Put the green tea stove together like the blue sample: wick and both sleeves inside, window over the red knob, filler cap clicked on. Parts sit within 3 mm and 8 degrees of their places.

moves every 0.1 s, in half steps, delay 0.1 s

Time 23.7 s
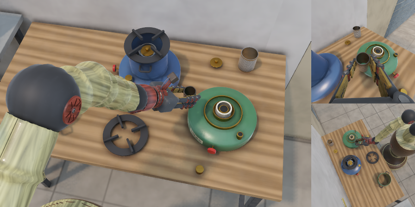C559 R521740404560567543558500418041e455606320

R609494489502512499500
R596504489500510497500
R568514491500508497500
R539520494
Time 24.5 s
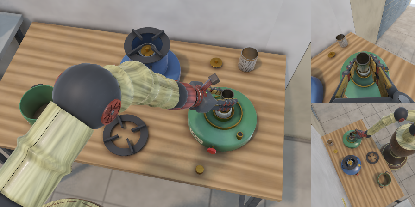C559 R550742401565567536548500412041e468612324

hold
hold
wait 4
R497496500
hold
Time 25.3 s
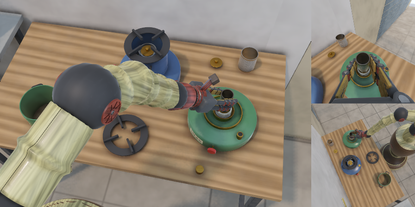C559 R550742401565567536548500412041e468612324

hold
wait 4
R500498497
R499502496
R499506496
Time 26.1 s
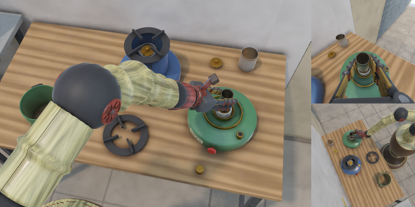C559 R550742402565567536548500412041e468612324

R500506497
R500506497
R500508497
R499508498
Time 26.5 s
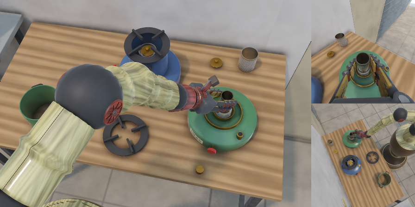C559 R550745401565567536548500412041e469614325

R499506498
R497506497
R497508497
R499508498
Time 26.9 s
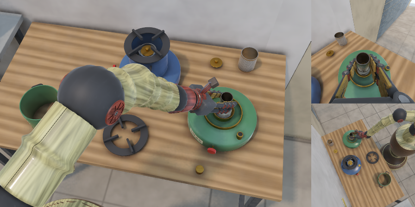C559 R550747401565567536548500412041e469615325

R499508498
R499508498
R499508498
R499506498
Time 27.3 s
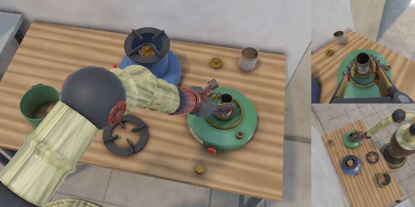C559 R550749401565567536548500412041e470617326

R497506497
R497504497
hold
R499500498500500500500
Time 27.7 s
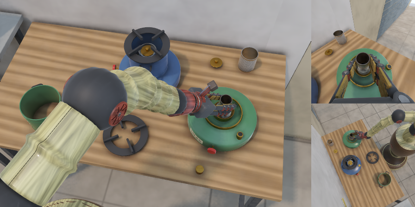C559 R550751401565567536548500412041e470618327

hold
R499496498
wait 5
R499498498500500500517
hold
hold
hold
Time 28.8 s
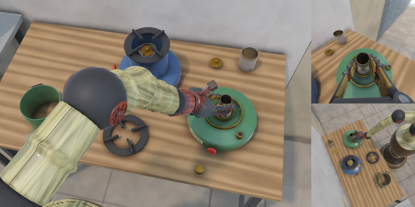C559 R550751401565567536548500412041e470618327

hold
hold
hold
hold
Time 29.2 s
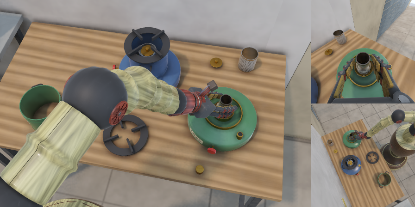C559 R550751401565567536548500412058e470618327

hold
hold
R489476493
R481454489502500499540
R476430496
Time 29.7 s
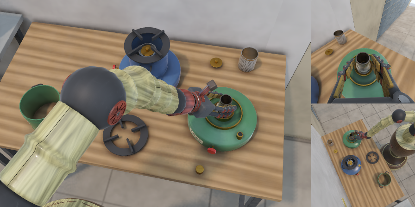C559 R549748401565567536548500412058e469617326

R478426508502498499500
R495434538
R513456564500498497500
R534478586500498497500
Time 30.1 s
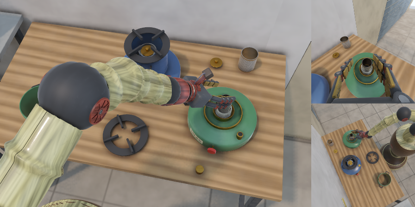C559 R547734407566565537549500413077e465608325

R543498591500496497500
R549508592503496497500
R550516588505496496500
R550520588503496495500
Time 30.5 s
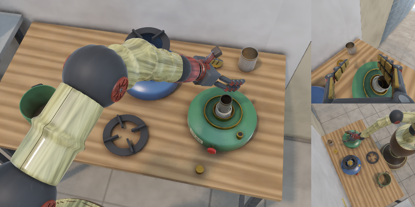C559 R555736425566564539551500414098e470613334

R551526585503494495500
R551530585505494496500
R552532584505496496500
R554534582505496493500
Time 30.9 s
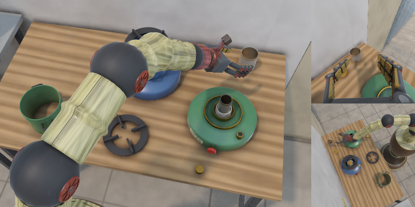C559 R566742443566562542553500415098e478626346

R551536579
R547536570505496496500
R540530563
R530526543
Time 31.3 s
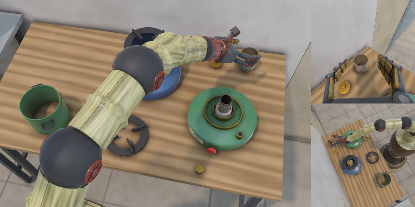C559 R577752461567560544555500417098e487645359

R517518527
R506508511
hold
hold
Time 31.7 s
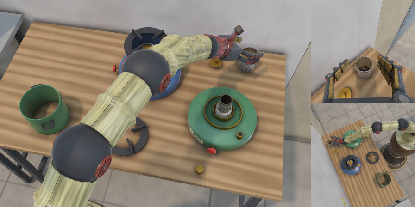C559 R580755465567559545555500417098e488650362

hold
R500496497
hold
hold
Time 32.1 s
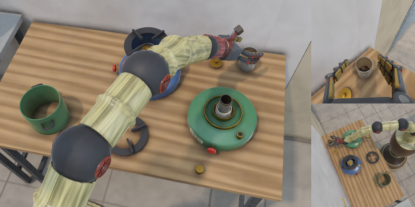C559 R580755465567559545555500417098e488650361

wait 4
R496494495
hold
hold
hold
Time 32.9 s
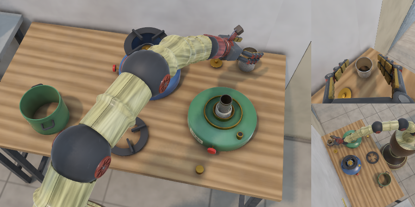C559 R580754465567559545555500417098e488650361

R503514500500500500486
R507530502
R508546501
R508548501
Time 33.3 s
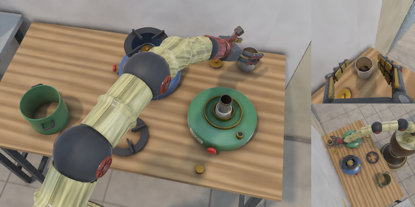C559 R581758465567559545555500417098e489653362

R504544499
R502534499
R500522497
R499516496
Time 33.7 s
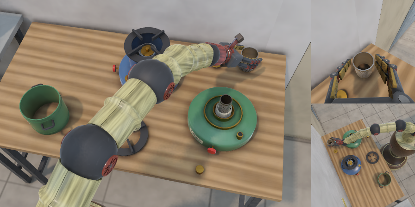C559 R583768466567559545555500417084e491663364

hold
hold
hold
R496496495502500499475
